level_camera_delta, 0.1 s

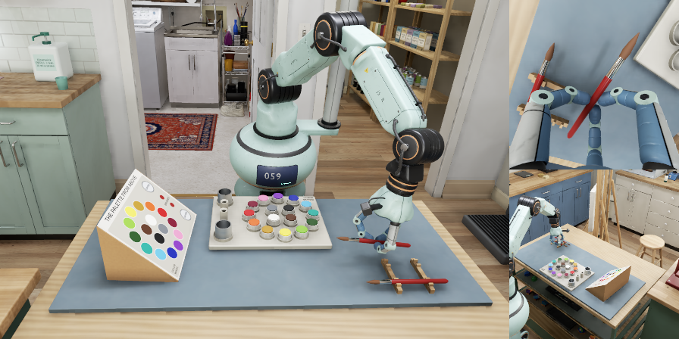R 292 532 678, -18 98 -1, -4 0 100, 12, tips 0 -15 132, 11 8 132, -11 8 132. Base. Camera 591, 1 45 89, 100 -3 0

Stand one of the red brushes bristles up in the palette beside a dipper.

R459483518499499519496t500502499i499498499m501498499 B500500500
